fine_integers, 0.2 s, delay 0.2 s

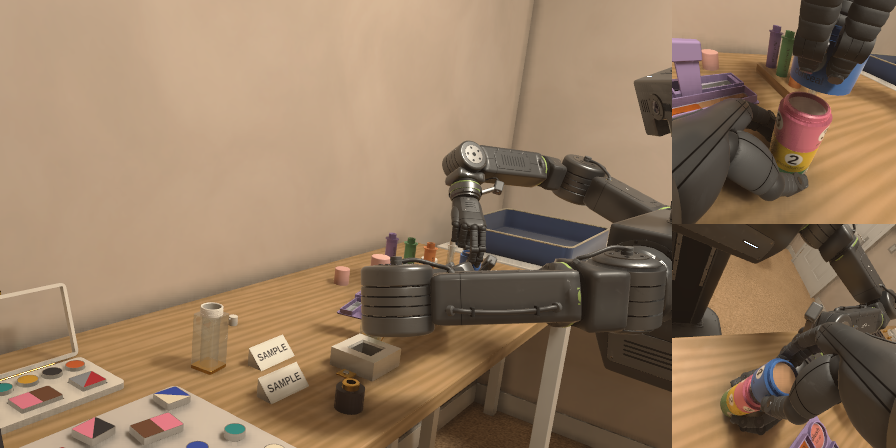R 418 -4 124, 0 0 -100, -69 72 0, 34, tips 13 17 104, 20 64 105, 6 63 105, -9 36 47, -18 35 43. L 418 -1 18, -11 -79 -61, -99 14 0, 35, tips 13 -16 104, 20 -62 105, 6 -63 105, -9 -36 47, -18 -35 43. Base. Camera -162 1094 432, 63 -75 -21, -75 -66 10
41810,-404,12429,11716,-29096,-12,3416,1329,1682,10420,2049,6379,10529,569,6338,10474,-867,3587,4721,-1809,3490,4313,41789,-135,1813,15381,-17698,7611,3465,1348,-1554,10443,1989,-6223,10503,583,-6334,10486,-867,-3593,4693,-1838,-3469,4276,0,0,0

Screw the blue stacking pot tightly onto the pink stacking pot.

41986,-180,10327,9221,-30040,-60,1971,1639,4959,9215,1810,4504,10041,509,4675,9887,-879,3614,4706,-1773,3492,4318,41820,-166,1615,15409,-17685,7574,1990,1349,-4853,9243,1784,-4450,10012,488,-4562,9895,-897,-3534,4667,-1790,-3422,4318,-18,17,0
